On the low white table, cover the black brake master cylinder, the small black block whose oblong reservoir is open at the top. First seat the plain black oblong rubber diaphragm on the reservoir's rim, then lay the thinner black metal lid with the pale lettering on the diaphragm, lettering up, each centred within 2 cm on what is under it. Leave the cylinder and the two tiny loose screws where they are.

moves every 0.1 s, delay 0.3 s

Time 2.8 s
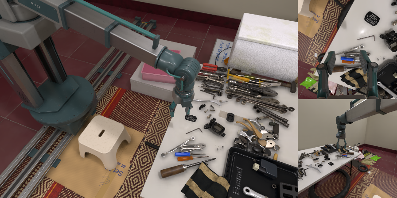C549 R535668381499600500598501518054e511607392

R564516519500515500500
R564516519500516500500
R564516520500516500500
R564516520500515499500
R564516520500515499500
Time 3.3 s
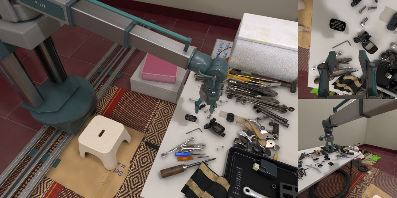C549 R563675389499600500600501495051e538613398

R560520518500515499500
R555527517500515500500
R542532513500513500500
R528532509500510500500
R513523504500506499500
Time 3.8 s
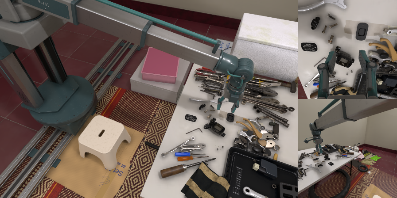C549 R591683396500600500596500472051e565620404

R505513501
hold
hold
hold
R501507500500501500500
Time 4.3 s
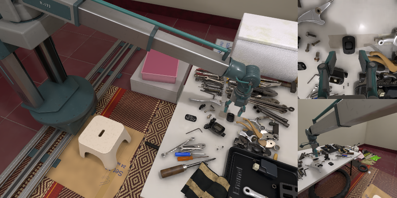C549 R600694399500600500592500461051e577631407

R503514500
R503521500
R503522500
R502519500
R501515500
R500509500
